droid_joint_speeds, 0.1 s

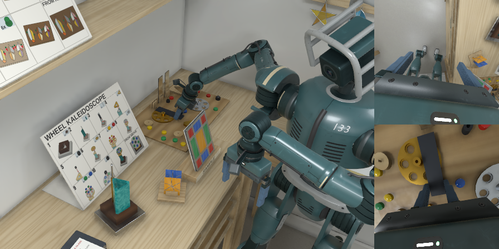R joints 92 139 -126 91 75 -38 34, 1 -705 26, 11 -32 -94, -95 -31 0, 36. L joints 103 8 -80 87 -77 102 -99, 415 -31 341, 0 0 -100, 0 -100 0, 110. Torso joints 455. Base. Camera 1119 415 1145, -58 -55 -60, -72 69 6

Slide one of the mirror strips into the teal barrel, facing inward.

[-0.62, -0.08, 0.26, 0.17, 0.41, 0.17, 0.02, 1.00, -0.04, -0.01, 0.02, 0.01, -0.04, 0.01, 0.02, 0.00, 0.010, 0.000, 0.000, 0.00]
